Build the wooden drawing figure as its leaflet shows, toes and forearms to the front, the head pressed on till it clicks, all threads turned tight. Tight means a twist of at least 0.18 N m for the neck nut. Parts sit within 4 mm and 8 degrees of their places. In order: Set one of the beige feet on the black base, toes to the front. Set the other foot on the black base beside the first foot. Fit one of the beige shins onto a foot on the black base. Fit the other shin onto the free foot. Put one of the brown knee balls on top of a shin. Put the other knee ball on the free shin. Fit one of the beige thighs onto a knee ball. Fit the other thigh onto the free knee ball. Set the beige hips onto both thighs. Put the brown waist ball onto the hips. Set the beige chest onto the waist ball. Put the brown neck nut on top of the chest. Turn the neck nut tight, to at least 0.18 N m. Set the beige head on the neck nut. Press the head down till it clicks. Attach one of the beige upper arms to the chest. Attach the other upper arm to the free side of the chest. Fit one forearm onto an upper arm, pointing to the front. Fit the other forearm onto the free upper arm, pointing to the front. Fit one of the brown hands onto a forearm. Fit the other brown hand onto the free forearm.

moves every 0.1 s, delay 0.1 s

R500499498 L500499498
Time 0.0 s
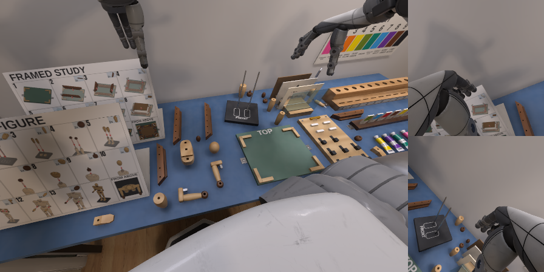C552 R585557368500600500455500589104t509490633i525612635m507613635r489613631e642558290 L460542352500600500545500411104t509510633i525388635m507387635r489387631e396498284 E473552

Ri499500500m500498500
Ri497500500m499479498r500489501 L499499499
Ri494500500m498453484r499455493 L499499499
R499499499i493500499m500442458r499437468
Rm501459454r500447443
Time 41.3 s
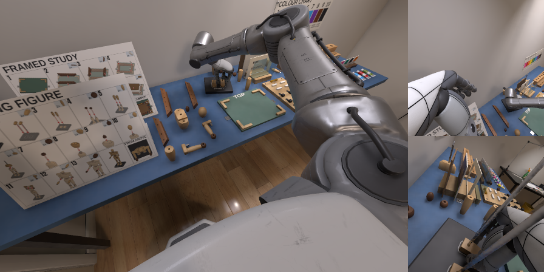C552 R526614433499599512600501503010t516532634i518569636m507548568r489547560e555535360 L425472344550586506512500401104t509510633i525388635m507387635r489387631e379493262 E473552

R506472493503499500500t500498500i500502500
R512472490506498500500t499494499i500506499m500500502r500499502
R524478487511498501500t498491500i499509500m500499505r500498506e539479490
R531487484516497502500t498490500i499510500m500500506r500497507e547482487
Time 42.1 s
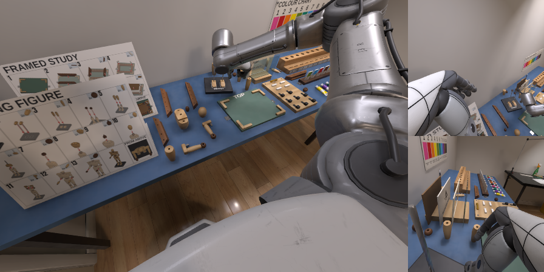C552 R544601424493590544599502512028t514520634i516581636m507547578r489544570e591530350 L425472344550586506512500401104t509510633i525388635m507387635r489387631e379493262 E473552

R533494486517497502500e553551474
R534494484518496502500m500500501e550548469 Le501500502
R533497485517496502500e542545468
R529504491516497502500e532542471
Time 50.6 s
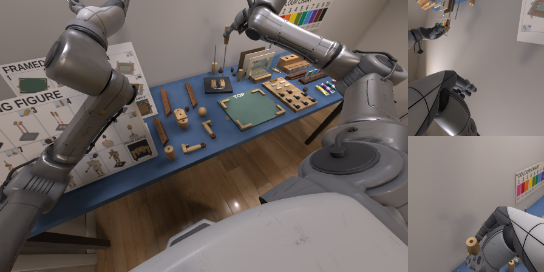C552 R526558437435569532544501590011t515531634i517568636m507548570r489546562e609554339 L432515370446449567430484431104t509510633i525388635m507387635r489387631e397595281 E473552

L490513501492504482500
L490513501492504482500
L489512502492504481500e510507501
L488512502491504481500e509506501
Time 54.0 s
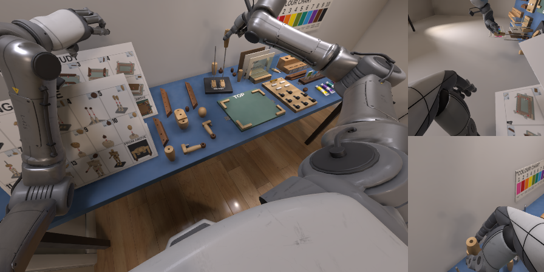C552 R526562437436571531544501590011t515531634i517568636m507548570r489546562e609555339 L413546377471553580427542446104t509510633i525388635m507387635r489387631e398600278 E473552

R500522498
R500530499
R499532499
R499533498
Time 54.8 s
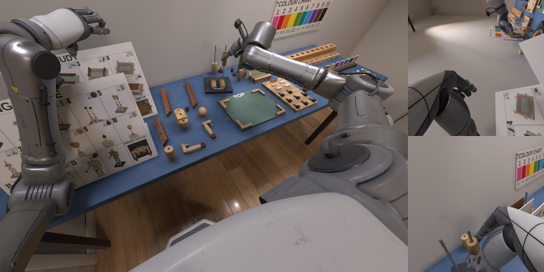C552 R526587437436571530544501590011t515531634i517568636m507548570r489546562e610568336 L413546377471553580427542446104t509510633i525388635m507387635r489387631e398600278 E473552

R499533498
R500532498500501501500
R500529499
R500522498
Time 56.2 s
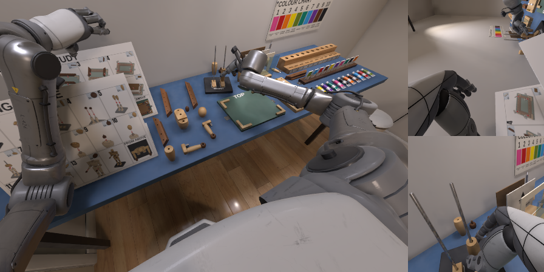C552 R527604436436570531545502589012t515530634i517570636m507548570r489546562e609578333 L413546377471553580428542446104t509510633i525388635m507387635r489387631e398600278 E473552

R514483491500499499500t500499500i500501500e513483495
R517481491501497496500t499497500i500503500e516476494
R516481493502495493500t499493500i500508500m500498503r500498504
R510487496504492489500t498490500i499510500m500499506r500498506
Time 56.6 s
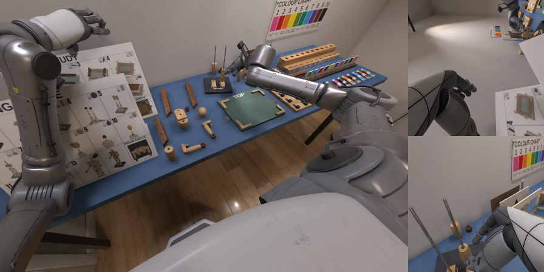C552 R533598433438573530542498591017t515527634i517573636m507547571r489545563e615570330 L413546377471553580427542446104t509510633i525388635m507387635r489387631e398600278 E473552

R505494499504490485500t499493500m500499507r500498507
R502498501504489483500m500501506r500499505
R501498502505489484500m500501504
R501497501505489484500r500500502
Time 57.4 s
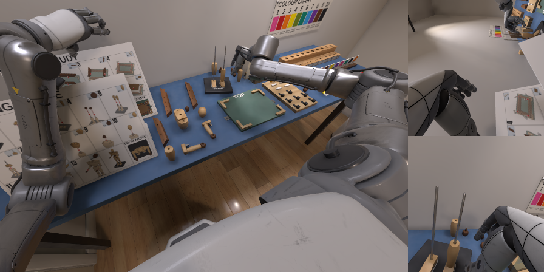C552 R537597435468591525506475597028t514520634i516581636m507547580r489543571e615559333 L413546377471553580428542446104t509510633i525388635m507387635r489387631e398600278 E473552

R501498500505489484500
R501498500505489484500
R501498500505489484500
R501499500505489484500
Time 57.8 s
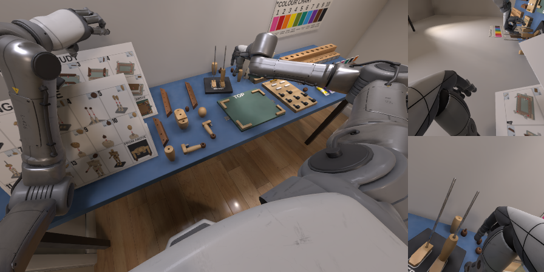C552 R538597435483595528487470595028t514520634i516581636m507547580r489543571e614556334 L413546377471553580428542446104t509510633i525388635m507387635r489387631e398600278 E473552

R501499500504489483500
R501499500504489484500e496491504
R501498500504489484500
R502499500505489484500
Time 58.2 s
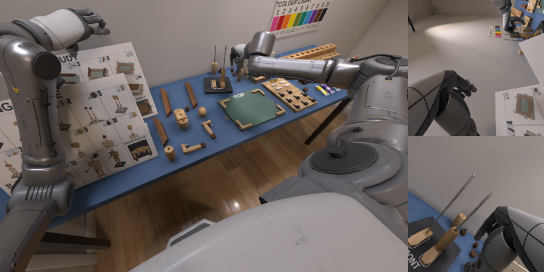C552 R539597436500595532466470589028t514520634i516581636m507547580r489543571e613553336 L413546377471553580428542446104t509510633i525388635m507387635r489387631e398600278 E473552

R501499500505489484500
R501500499505489484500
R501499499504489484500
R502500499504489484500
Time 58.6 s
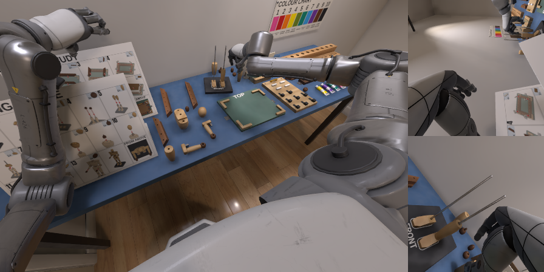C552 R541597437516590540446475580028t514520634i516581636m507547580r489543571e612550337 L413546377471553580428542446104t509510633i525388635m507387635r489387631e398600278 E473552

R502500500505489484500
R502500500505489484500
R502500499504489484500
R501499499504489483500
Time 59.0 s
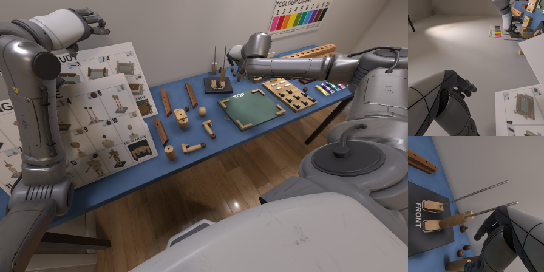C552 R542597437530581550427486567028t514520634i516581636m507547580r489543571e611548337 L413546377471553580427542446104t509510633i525388635m507387635r489387631e398600278 E473552

R502501500505489484500
R504506502504490486500
R506512505503492489500
R506518507502496493500
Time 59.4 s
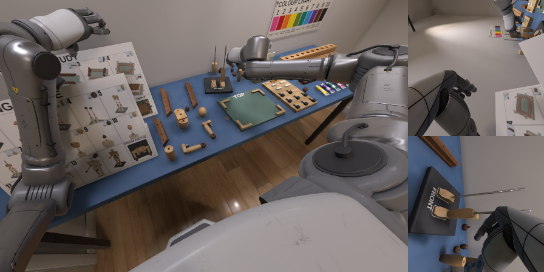C552 R544600439538571559417499556028t514520634i516581636m507547580r489543571e611548338 L413546377471553580427542446104t509510633i525388635m507387635r489387631e398600278 E473552

R506520508
R504513505
R502504501
hold
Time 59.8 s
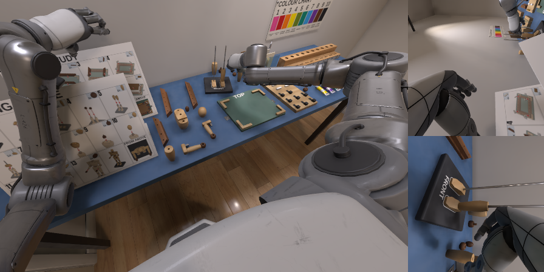C552 R546606442539570560416500555028t514520634i516581636m507547580r489543571e610552338 L413546377471553580427542446104t509510633i525388635m507387635r489387631e398600278 E473552

hold
R503505505t500502500i500497500
R506511511t501505500i500495500
R508514513
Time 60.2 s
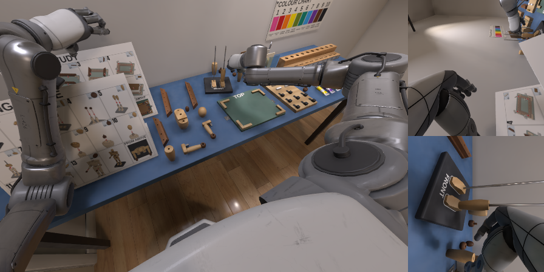C552 R547607443539570560416500555026t514521634i516580636m507547580r489543571e610552339 L413546377471553580428542446104t509510633i525388635m507387635r489387631e398600278 E473552

R507512511t500503500i500496499
R507511509t500507499i501492498m500500498r500500498
R506510508t500501500i500500499m499500500r499500500
R504505505t500502500i500498500r500500499e496502502
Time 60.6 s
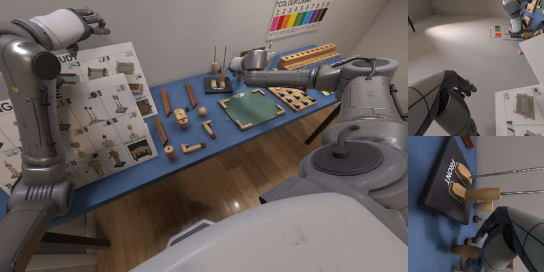C552 R550613449539570560416500555016t515528634i517572634m507547579r489543570e607557340 L413546377471553580427542446104t509510633i525388635m507387635r489387631e398600278 E473552

R501501501t499497500i499504501m500500501r500500501
Rt500498500
hold
Rt500501500i500499500
Rt501504500i500496500
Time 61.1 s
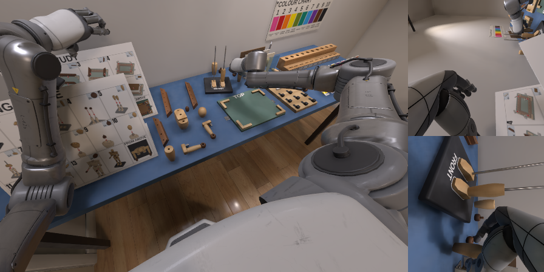C552 R551614449539570560416500555020t514525634i516576635m507547580r489543571e607557340 L413546377471553580427542446104t509510633i525388635m507387635r489387631e398600278 E473552

hold
Rt501503500i500496500
Rt500503500i500495500
hold
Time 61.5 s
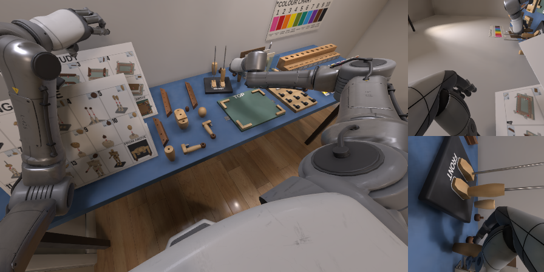C552 R551614449539570560416500555014t515529634i516572635m507547580r489543571e607557340 L413546377471553580427542446104t509510633i525388635m507387635r489387631e398600278 E473552

Rt500503500i500495500
Rt500503500i500495500
Rt500502500i501497499
Rt500507498i501492497m500500498r500500498
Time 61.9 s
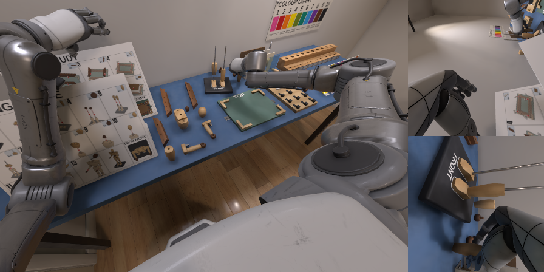C552 R551614449539570560416500555011t515530634i516568636m507547580r489543571e607557340 L413546377471553580427542446104t509510633i525388635m507387635r489387631e398600278 E473552

Rt501513496i502488495m500500496r500500497
Rt501514496i502488496r500500497
R500496499t501514496i502488497m500500497r500500497
R500487499t501514497m500500497r500500497
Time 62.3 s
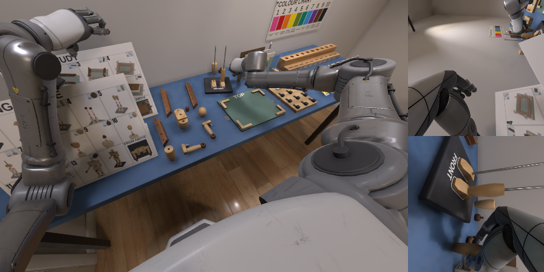C552 R551614449539570560416500555009t515531634i517566635m507547576r489543568e607557340 L413546377471553580427542446104t509510633i525388635m507387635r489387631e398600278 E473552

R500476498500499500500t501514496m500500497r500500497
R499467498t501513497m500500497r500501497
R500462498t501513497i502487496m500500497r500501497
R500455499500499500500t501513497m500500497r500501497
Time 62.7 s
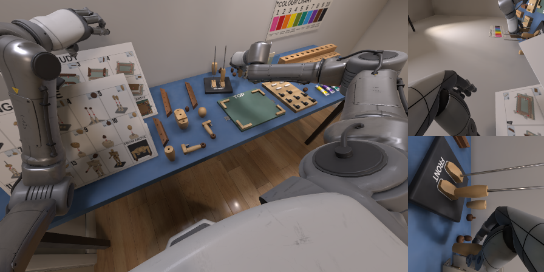C552 R551602449539570560416500554009t516532634i517567635m507548572r489544564e608549340 L413546377471553580427542446104t509510633i525388635m507387635r489387631e398600278 E473552

R500450499t501513496m500500497r500501497
R499445498500498500500t501513496m500500497
R497444497500498500500t501513496m500501498r500501499
R490444495500497500500t501513496r500501499
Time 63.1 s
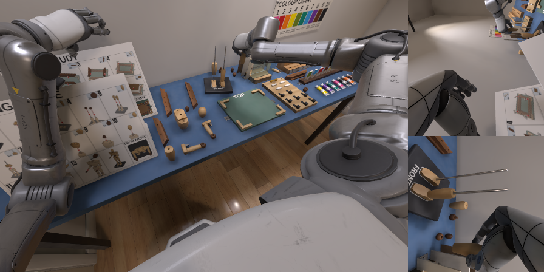C552 R550582449537570561415500552009t516532634i517567635m507548568r489545561e610538338 L413546377471553580427542446104t509510633i525388635m507387635r489387631e398600278 E473552

R483447493
R472454488500498500500e488483507
R464462485500497500500
R456470482500497500500
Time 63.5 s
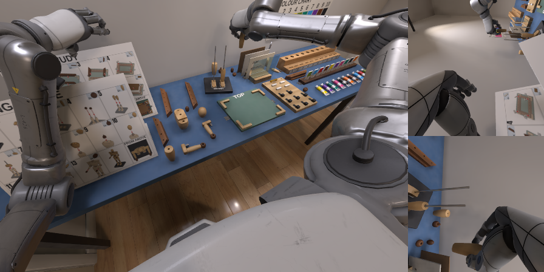C552 R540563445535570563413500549009t516532634i517567635m507548568r489546560e607531340 L413546377471553580428542446104t509510633i525388635m507387635r489387631e398600278 E473552

R453476481500498500500
R451479480500498500500
R453482481500498500500
R460490484500498500500
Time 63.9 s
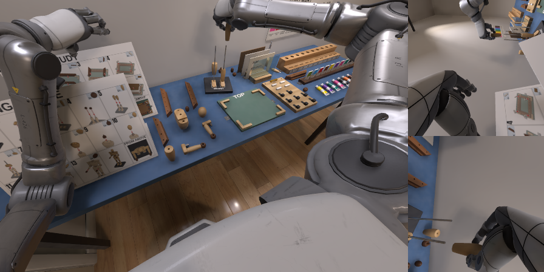C552 R523555439533570563411500546009t516532634i517567635m507548568r489546560e601530344 L413546377471553580428542446104t509510633i525388635m507387635r489387631e398600278 E473552

R470498487
R483509492500499500500
R494514496e496505503
R500512499
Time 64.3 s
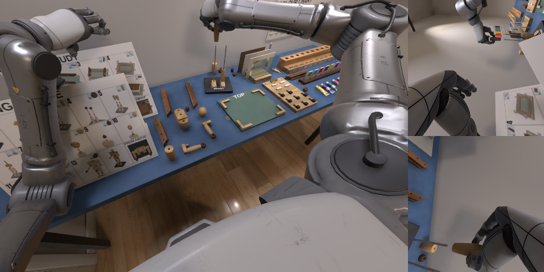C552 R513557435532570564411500545009t516532634i517567635m507548568r489546560e595531348 L413546377471553580427542446104t509510633i525388635m507387635r489387631e398600278 E473552

R500504499
hold
hold
R501499498502500501500
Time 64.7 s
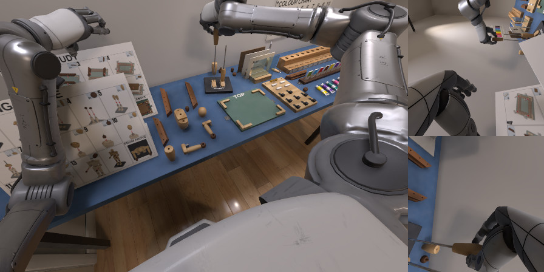C552 R513558435532570564411500545009t516532634i517567635m507548568r489546560e595532348 L413546377471553580428542446104t509510633i525388635m507387635r489387631e398600278 E473552

R501500498503500503500
R501502498
R500503498
R500505498
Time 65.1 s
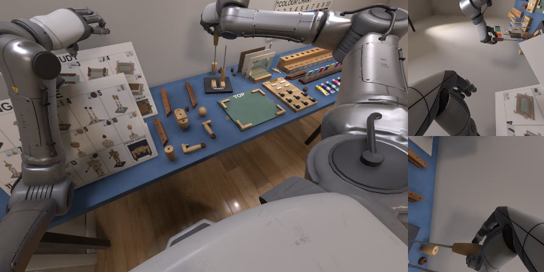C552 R513559435530569566411496545009t516532634i517567635m507548568r489546560e596533347 L413546377471553580427542446104t509510633i525388635m507387635r489387631e398600278 E473552

R499505498
hold
hold
hold
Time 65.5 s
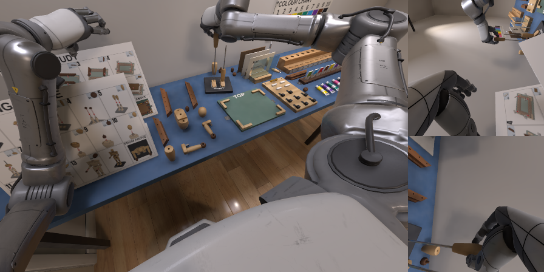C552 R513561435530569566411497545009t516532634i517567635m507548568r489546560e596534347 L413546377471553580427542446104t509510633i525388635m507387635r489387631e398600278 E473552

R500510499
R500522499
R500532499
R500533499
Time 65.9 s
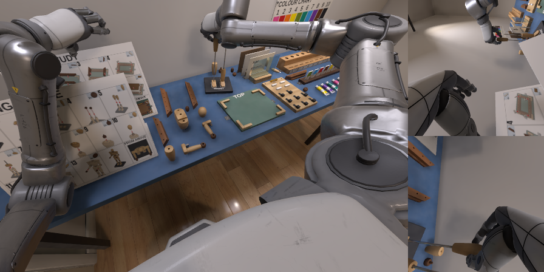C552 R513569435530569566411496545009t516532634i517567635m507548568r489546560e597538347 L413546377471553580427542446104t509510633i525388635m507387635r489387631e398600278 E473552

R500534498
R499533498
R500534498
R500534499e497518502
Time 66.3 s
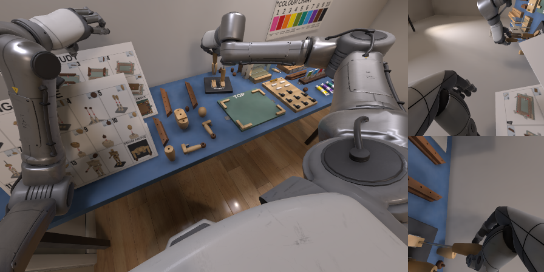C552 R513583435530569566411497545009t516532634i517567635m507548568r489546560e597545348 L413546377471553580427542446104t509510633i525388635m507387635r489387631e398600278 E473552

R499534499e496518502
R499533498e498519500
R500532498e498521500
R500529499e496520501
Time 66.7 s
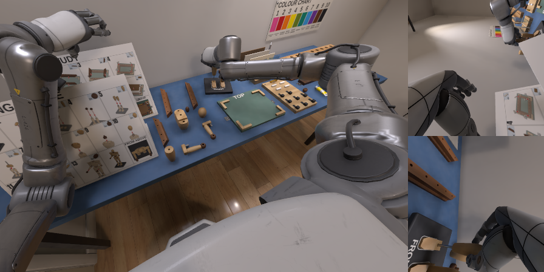C552 R513597435530569566411496545009t516532634i517567635m507548568r489546560e597553348 L413546377471553580427542446104t509510633i525388635m507387635r489387631e398600278 E473552

R500521499e496514501
R500514498
R500506498
hold
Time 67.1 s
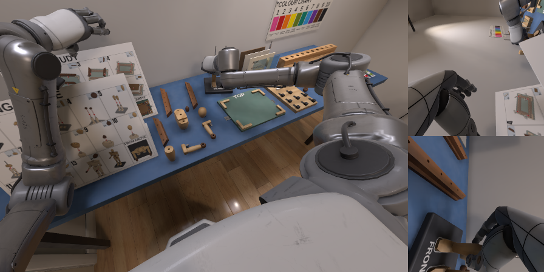C552 R513605435530569566411496545009t516532634i517567635m507548568r489546560e596557348 L413546377471553580427542446104t509510633i525388635m507387635r489387631e398600278 E473552

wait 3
R499498498t501507498i500493498
Rt500501500i500499500
R498496497t500499500i500501500
R498494495
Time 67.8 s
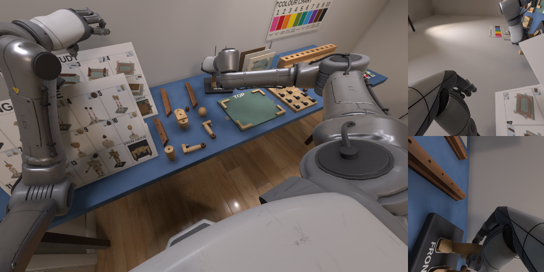C552 R513605435530569566411496545010t515531634i517568636m507548568r489546560e596557348 L413546377471553580427542446104t509510633i525388635m507387635r489387631e398600278 E473552

R496489489t500499500i500501500
R495484484500501501500
R500481482500503503500t499495500i500506500m500500502r500499502
R511483483499506505500i500507500m500501504r500499505
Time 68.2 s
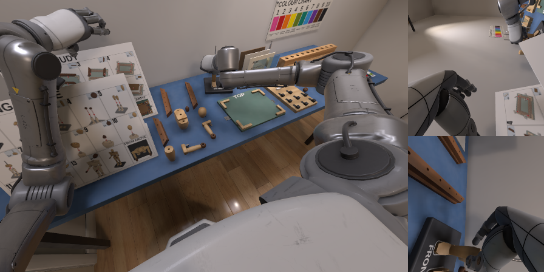C552 R512601431530569566411496545012t515530634i517569636m507548568r489546560e597555347 L413546377471553580427542446104t509510633i525388635m507387635r489387631e398600278 E473552

R526489488499510508500m500500505r500499506
R537495494498514511500m499500506r500499506
R542499498498516512500m499499506r500499505
R543500499498515512500m500499503r500499504
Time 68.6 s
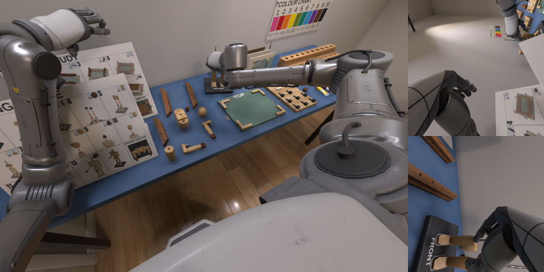C552 R521597426530573561418487556020t514526634i517576636m507548574r489545566e605553343 L413546377471553580427542446104t509510633i525388635m507387635r489387631e398600278 E473552

R543500498498515512500m500500502r500499503e523492481
R544499498498516512500m500500502e521488483
R543498498498516512500e519490483
R543500498497516512500m500500502e519491483 L499499499
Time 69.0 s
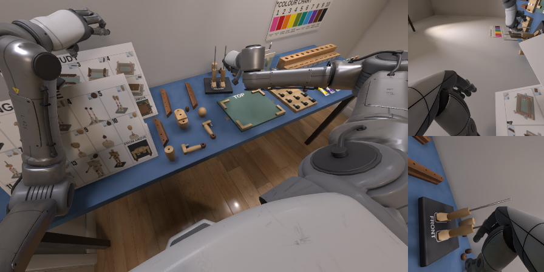C552 R541597426529581551439475575021t514525634i517576636m507548578r489543571e617547333 L413545377471553580427542446104t509510633i525388635m507387635r489387631e398599278 E473552

R544499498498515512500m500500502e518488481
R544500498498515512500m500499501e514487483
R544500498498516512500
R543498499498516512500
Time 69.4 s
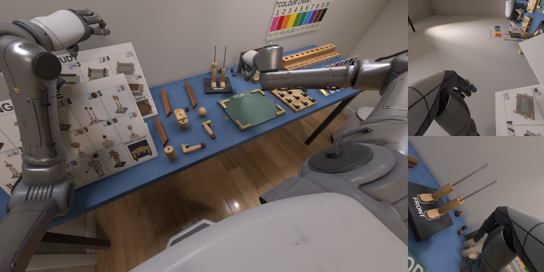C552 R558599425524588542461469587020t514525634i517576636m507547580r489543571e624542324 L413546377471553580427542446104t509510633i525388635m507387635r489387631e398600278 E473552

R544500498498515512500
R544499498498515512500
R545500497498516512500
R544499497498516512500
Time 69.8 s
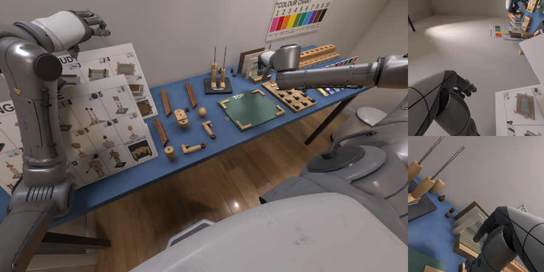C552 R576599424516592535487467594020t514525634i517576636m507547580r489543571e628535317 L413547377471553580427542446104t509510633i525388635m507387635r489387631e398600278 E473552

R544500498498516512500
R544500498498515512500
R544500498498515512500
R545499497498515512500
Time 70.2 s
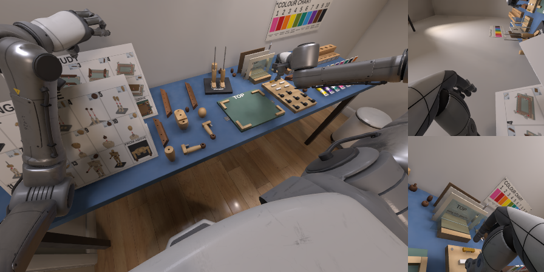C552 R594600424506595529513470595020t514525634i517576636m507547580r489543571e630527312 L412547377471553580427542446104t509510633i525388635m507387635r489387631e398600278 E473552

R544499497498516512500
R545499497498516511500
R544500497498515511500
R545500496498515512500
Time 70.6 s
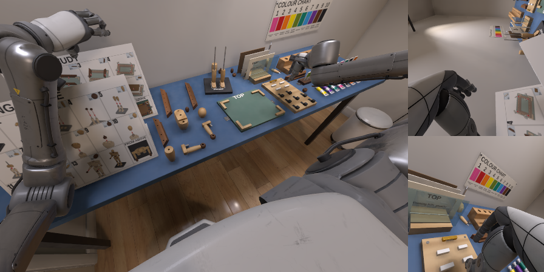C552 R610600423497596526536476590020t514525634i517576636m507547580r489543571e630522309 L412547377471553580427542446104t509510633i525388635m507387635r489387631e398600278 E473552

R544500496498516512500
R544500496498516512500
R544501497498515512500
R543502497498515511500
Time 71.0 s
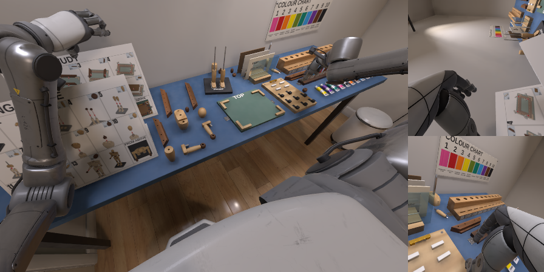C552 R630601422484595525560489579020t514525634i517576636m507547580r489543571e630519307 L412547377471553580427542446104t509510633i525388635m507387635r489387631e398600278 E473552

R536508498498513509500
R525515500498510507500
R512522502499506504500
R501523503
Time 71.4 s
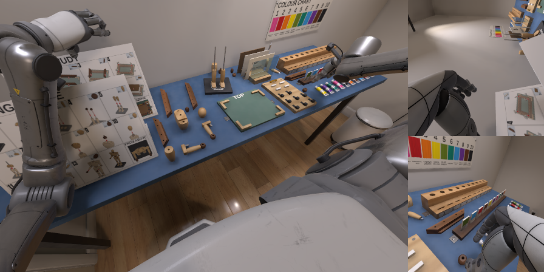C552 R643606422475593526573500568020t514525634i517576636m507547580r489543571e630524309 L412547377471553580427542446104t509510633i525388635m507387635r489387631e398600278 E473552

R498514501
R498504499
hold
hold
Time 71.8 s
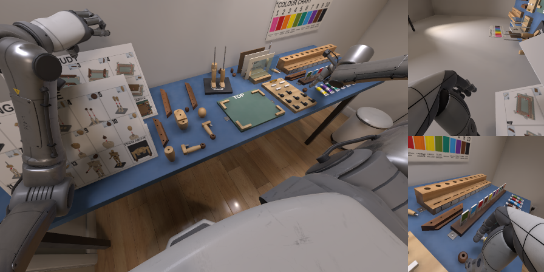C552 R643611423476593526574500568020t514525634i517576636m507547580r489543571e631528310 L412547377471553580427542446104t509510633i525388635m507387635r489387631e398600277 E473552

R497507501t500501500i499499499
R494516503
R493520504i499499500
R495517504
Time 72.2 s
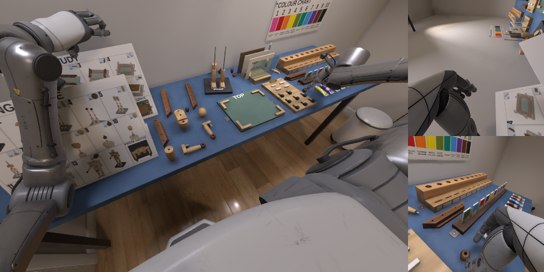C552 R641616424476593526574500568019t515526634i516575635m507547580r489543571e631533312 L412547377471553580427542446104t509510633i525388635m507387635r489387631e398600278 E473552

R495514503
R495513503e497515508
R497508501
hold
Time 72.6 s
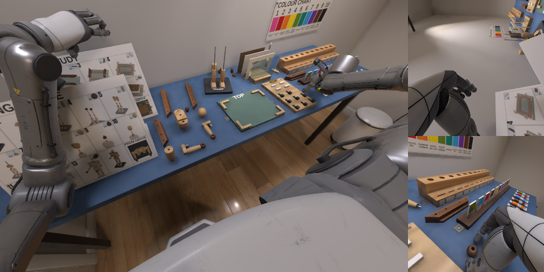C552 R639621426476593526574500568019t515526634i516575636m507547580r489543571e630537314 L412546377471553580427542446104t509510633i525388635m507387635r489387631e397600278 E473552

hold
hold
Ri500497500
Rt500504501i500494500
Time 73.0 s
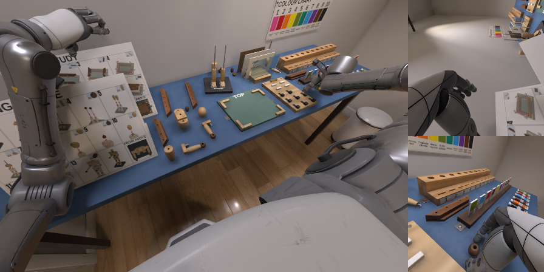C552 R639621426476593526574500568018t515526634i516575636m507547580r489543571e630536314 L412546377471553580427542446104t509510633i525388635m507387635r489387631e397600278 E473552

Ri500494500
Rt501505500i501494500
Rt501506500i501494500
Rt501506500i500494500
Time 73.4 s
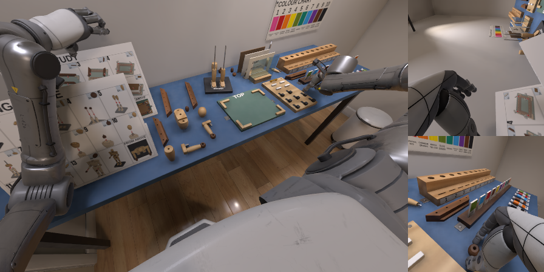C552 R639621426476593526574500568011t515530635i517568636m507547580r489543571e630536314 L412546377471553580428542446104t509510633i525388635m507387635r489387631e397600278 E473552

Rt500502499i500497499
Rt501506498i501493498m500500499r500500499
Rt501511496i502489496m500500497r500500497
Rt501507498i501494498
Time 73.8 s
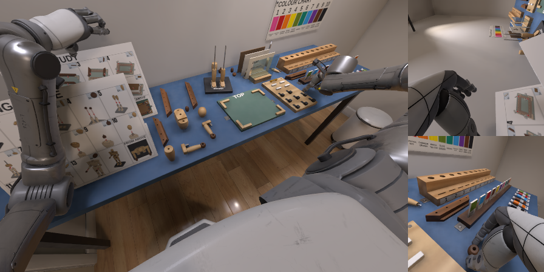C552 R639621426476593526574500568010t515531635i517567636m507547580r489543571e630536314 L412546377471553580427542446104t509510633i525388635m507387635r489387631e397600278 E473552

R500497499t500506499i500496499m500500496r500500497
R500487499t500505499m500500497r500500497
R498475499t500505499m500500497
R492467499500498500500t500505499i501495498m500500497r500501498
